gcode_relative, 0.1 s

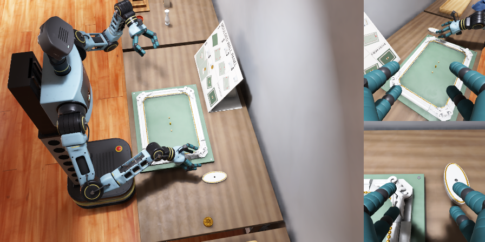R 566 -327 84, 82 -1 -57, -1 -100 0, 71, tips 19 -43 131, 19 44 131, -19 44 132, -19 -43 131. L 425 155 348, 42 -74 -53, -87 -50 0, 63, tips 19 40 131, 19 -39 131, -19 -39 131, -19 39 131. Base. Camera 385 -963 1486, 9 52 -85, 99 -17 1

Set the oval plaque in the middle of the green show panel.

T1 G91 G1 X-0.2 Y-0.4 Z0.0 A0.0 B0.0 C0.0 S70.6
T2 G91 G1 X-0.4 Y-0.6 Z0.2 A0.0 B0.0 C0.0 S62.5
M100 (base) 19.7 -17.0 0.0
